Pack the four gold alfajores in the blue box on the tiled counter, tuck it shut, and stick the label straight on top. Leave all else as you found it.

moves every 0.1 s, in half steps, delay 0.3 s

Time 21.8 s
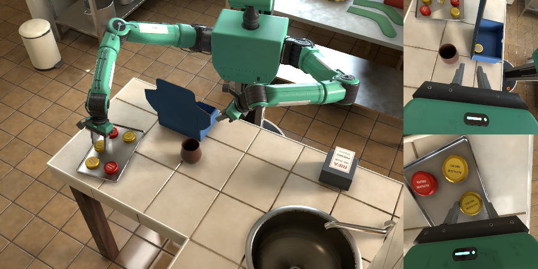C549 R387838532488597479413500550055e402769635 L512799527444577532550500587030e629774538

R548464608
R549470613
R551472613501500498500
R555472610e482550593
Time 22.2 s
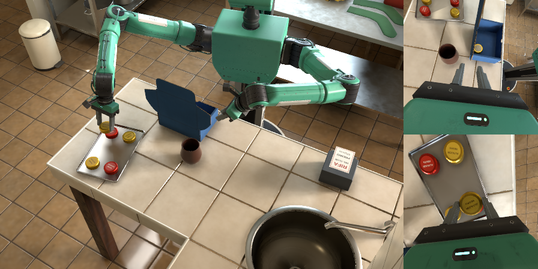C549 R394829550487597478413500550055e398766656 L512798528444577532550500587030e629774538

R560472609e486558582
R574476599e489556565
R589480585
R605488558
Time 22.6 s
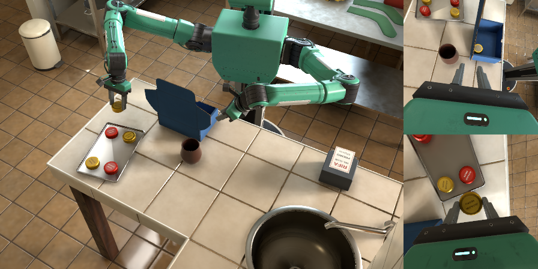C549 R408822577488597478413500550055e394777678 L512798528444577532550500587030e629774538

R619496532
R624504502500500500500
R623510479e528400431
R618516460e538394406
